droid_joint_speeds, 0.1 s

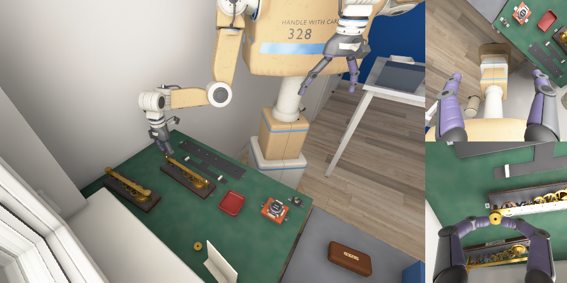R joints 19 5 81 92 -63 -111 -58, 214 -554 908, 0 1 -100, 79 62 0, 17, tips 0 -18 130, 0 15 130. L joints 118 -14 -93 91 -79 27 -73, 283 -29 1191, 0 0 -100, 0 -100 0, 126, tips 0 75 146, 0 -74 147. Torso joints 672. Base. Camera 800 -383 1448, -77 2 -64, 5 100 -2

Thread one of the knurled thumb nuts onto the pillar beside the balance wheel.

[-0.06, -0.02, -0.03, -0.02, -0.01, 0.08, 0.05, 0.98, 0.000, 0.000, 0.000, 0.000, 0.000, 0.000, 0.00, 0.00, 0.00, 0.00, 0.00, 0.00, 0.00, 0.00, 0.000, 0.000, 0.000, 0.000, 0.000, 0.000, 0.000, 0.000, 0.000, 0.00]
